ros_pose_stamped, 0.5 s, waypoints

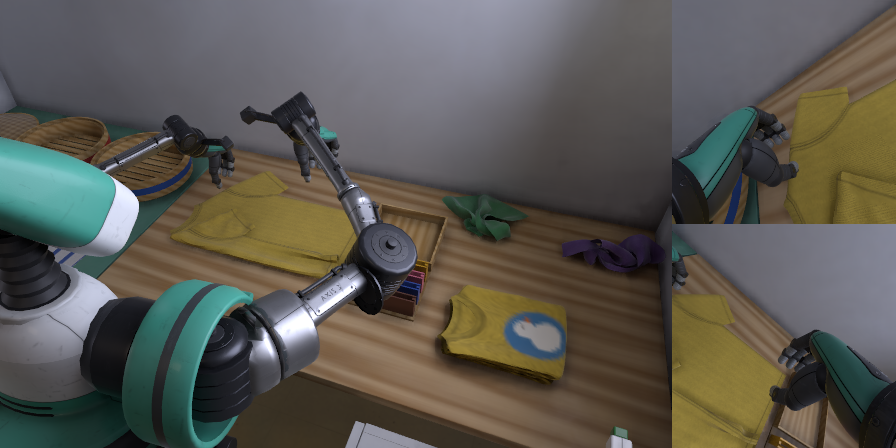R 634 -136 1032, 0 0 -100, 100 1 0, 36, tips 15 21 124, 21 72 126, 4 73 125, -13 73 121, -27 75 109. L 718 142 904, 1 -1 -100, -100 1 -1, 35, tips 15 -21 124, 21 -72 125, 4 -72 125, -12 -73 122, -27 -75 109. Base. Camera -254 -480 1680, 72 24 -65, 28 -96 -3
right_pose: {position: {x: 0.6339, y: -0.1356, z: 1.0325}, orientation: {x: 0.704, y: 0.710, z: 0.000, w: 0.001}}
right_gripper: {position: 0.0360}
right_thumb: {thumb_x: 0.0149, thumb_y: 0.0212, thumb_z: 0.1245}
right_index: {index_x: 0.0211, index_y: 0.0719, index_z: 0.1258}
right_middle: {middle_x: 0.0039, middle_y: 0.0725, middle_z: 0.1251}
right_ring: {ring_x: -0.0127, ring_y: 0.0726, ring_z: 0.1215}
right_little: {little_x: -0.0274, little_y: 0.0752, little_z: 0.1089}
left_pose: {position: {x: 0.7180, y: 0.1424, z: 0.9044}, orientation: {x: -0.704, y: 0.710, z: -0.005, w: 0.001}}
left_gripper: {position: 0.0354}
left_thumb: {thumb_x: 0.0153, thumb_y: -0.0214, thumb_z: 0.1243}
left_index: {index_x: 0.0208, index_y: -0.0718, index_z: 0.1249}
left_middle: {middle_x: 0.0040, middle_y: -0.0719, middle_z: 0.1251}
left_ring: {ring_x: -0.0121, ring_y: -0.0729, ring_z: 0.1215}
left_little: {little_x: -0.0274, little_y: -0.0750, little_z: 0.1091}
base: {forward: 0.0000, left: 0.0000, turn_left: 0.000}

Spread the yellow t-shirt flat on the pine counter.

right_pose: {position: {x: 0.6366, y: -0.1356, z: 1.0309}, orientation: {x: 0.704, y: 0.710, z: -0.001, w: -0.001}}
right_thumb: {thumb_x: 0.0148, thumb_y: 0.0209, thumb_z: 0.1244}
right_ring: {ring_x: -0.0126, ring_y: 0.0724, ring_z: 0.1212}
right_little: {little_x: -0.0274, little_y: 0.0752, little_z: 0.1088}
left_pose: {position: {x: 0.7201, y: 0.1423, z: 0.9024}, orientation: {x: -0.704, y: 0.710, z: -0.004, w: 0.000}}
left_gripper: {position: 0.0356}
left_thumb: {thumb_x: 0.0152, thumb_y: -0.0215, thumb_z: 0.1243}
left_middle: {middle_x: 0.0041, middle_y: -0.0720, middle_z: 0.1252}
left_little: {little_x: -0.0273, little_y: -0.0751, little_z: 0.1090}
base: {forward: 0.0653, left: -0.0022, turn_left: -0.066}
